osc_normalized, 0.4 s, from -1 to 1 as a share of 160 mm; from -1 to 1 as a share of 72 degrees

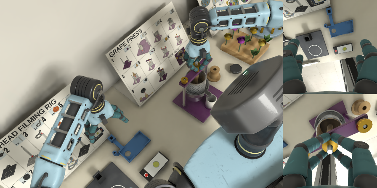R 453 -169 225, 0 0 -100, -22 -98 0, 0, tips 20 -6 129, 19 9 130, -19 11 130, -19 -11 130. L 401 255 253, 0 0 -100, 0 -100 0, 112, tips 19 66 131, 19 -66 131, -19 -66 131, -19 66 131. Base. Camera -52 271 1014, 53 -20 -82, -51 -85 -13

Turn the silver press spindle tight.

[0.001, -0.004, -0.004, -0.004, 0.000, -0.677, 1.00, 0.000, 0.000, 0.000, 0.000, 0.000, 0.000, 0.000, 0.000, 0.000, 0.000, 0.000, 0.000, 0.000, 0.000, 0.000, 0.000, 0.000, 0.000, -1.00, 0.000, 0.000, 0.000, 0.000, 0.000, 0.000, 0.000, 0.000, 0.000, 0.000, 0.000, 0.000, 0.000, 0.000, 0.000]
